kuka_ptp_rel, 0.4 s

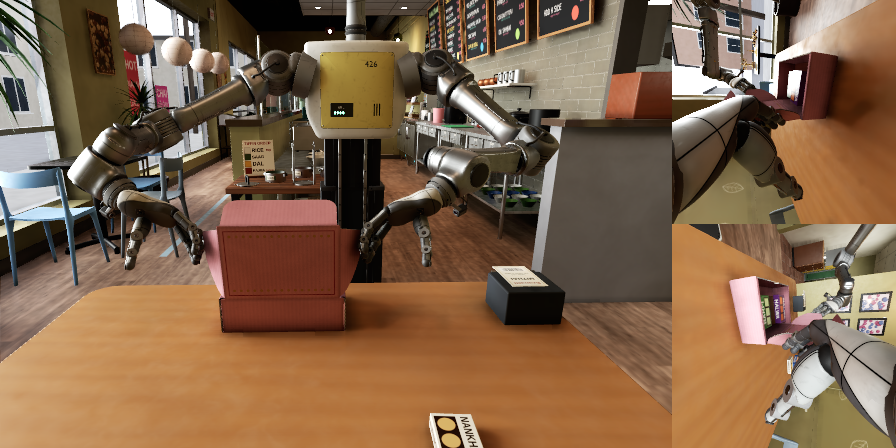R joints 27 60 -24 81 114 -63 -127, 669 -405 909, 66 25 -71, -35 94 1, 100, tips 9 -6 134, 25 108 136, 6 112 135, -12 109 131. L joints 42 40 -55 104 66 -37 -69, 670 40 908, 66 -25 -70, 35 94 0, 100, tips 9 6 134, 25 -109 135, 6 -112 135, -11 -109 131. Torso joints 792. Base. Camera 1420 -93 1193, -96 2 -28, 2 100 0

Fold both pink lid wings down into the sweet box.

R: PTP_REL {A1 -4.18, A2 2.25, A3 -0.50, A4 10.25, A5 -1.94, A6 5.70, A7 5.56}
R: GRIP(101.5)
R: SET_middle({middle_x 0.2, middle_y -1.6, middle_z 0.7})
L: PTP_REL {A1 -2.16, A2 -2.93, A3 -0.25, A4 3.75, A5 -8.87, A6 -2.51, A7 6.87}
L: GRIP(101.3)
L: SET_middle({middle_x 0.1, middle_y 2.7, middle_z 0.5})
